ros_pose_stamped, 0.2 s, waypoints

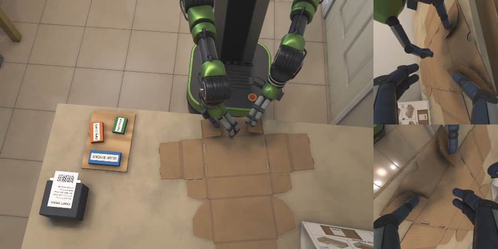R 613 -49 48, 31 42 -86, 51 69 52, 65, tips 0 -42 145, 12 41 146, -12 41 146. L 586 44 76, 79 -42 -45, -39 22 -89, 65, tips 0 41 146, 12 -41 146, -12 -41 146. Base. Camera 1063 -115 1193, -37 -5 -93, -10 99 -2
right_pose: {position: {x: 0.6128, y: -0.0487, z: 0.0484}, orientation: {x: 0.303, y: 0.915, z: 0.255, w: 0.083}}
right_gripper: {position: 0.0651}
right_thumb: {thumb_x: 0.0000, thumb_y: -0.0416, thumb_z: 0.1455}
right_index: {index_x: 0.0115, index_y: 0.0406, index_z: 0.1464}
right_middle: {middle_x: -0.0115, middle_y: 0.0406, middle_z: 0.1464}
left_pose: {position: {x: 0.5856, y: 0.0440, z: 0.0764}, orientation: {x: -0.435, y: 0.732, z: -0.450, w: 0.269}}
left_gripper: {position: 0.0647}
left_thumb: {thumb_x: 0.0000, thumb_y: 0.0411, thumb_z: 0.1461}
left_index: {index_x: 0.0115, index_y: -0.0407, index_z: 0.1463}
left_middle: {middle_x: -0.0115, middle_y: -0.0407, middle_z: 0.1463}
base: {forward: 0.0000, left: 0.0000, turn_left: 0.000}

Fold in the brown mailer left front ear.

right_pose: {position: {x: 0.6116, y: -0.0500, z: 0.0339}, orientation: {x: 0.301, y: 0.913, z: 0.263, w: 0.087}}
right_gripper: {position: 0.0909}
right_thumb: {thumb_x: 0.0000, thumb_y: -0.0675, thumb_z: 0.1434}
right_index: {index_x: 0.0115, index_y: 0.0416, index_z: 0.1464}
right_middle: {middle_x: -0.0115, middle_y: 0.0416, middle_z: 0.1464}
left_pose: {position: {x: 0.5887, y: 0.0332, z: 0.0559}, orientation: {x: -0.435, y: 0.732, z: -0.450, w: 0.268}}
left_gripper: {position: 0.0656}
left_thumb: {thumb_x: 0.0000, thumb_y: 0.0423, thumb_z: 0.1461}
left_index: {index_x: 0.0115, index_y: -0.0405, index_z: 0.1464}
left_middle: {middle_x: -0.0115, middle_y: -0.0405, middle_z: 0.1464}
